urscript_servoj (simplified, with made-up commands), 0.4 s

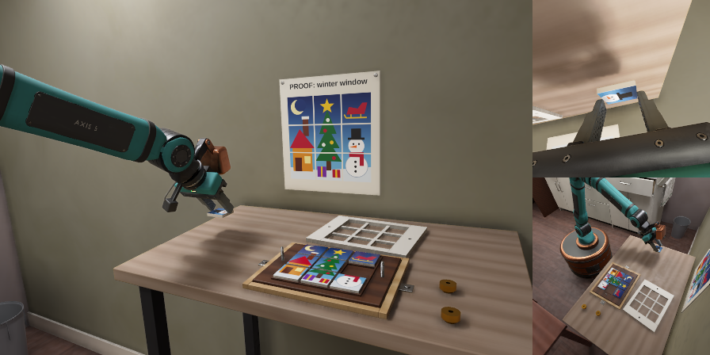R joints 16 14 99 13 25 -17, 895 -217 69, 67 -9 -73, 14 99 0, 47. Camera 93 -699 326, 90 39 -20, 39 -92 -6
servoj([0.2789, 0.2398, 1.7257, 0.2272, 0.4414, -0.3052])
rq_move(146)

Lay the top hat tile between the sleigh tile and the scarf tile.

servoj([0.3260, 0.2189, 1.7409, -0.2086, 0.4392, 0.2834])
rq_move(160)
